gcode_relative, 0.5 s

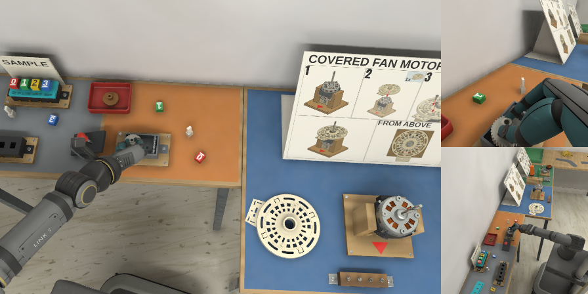R 527 99 66, 62 32 -71, 46 -89 0, 3, tips 13 26 104, 13 46 106, 6 38 53. Base. Camera 227 -179 959, 36 7 -93, 29 -96 4

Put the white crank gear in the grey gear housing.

G91 G1 X0.9 Y0.0 Z-25.9 A0.0 B0.0 C0.0 S0.0
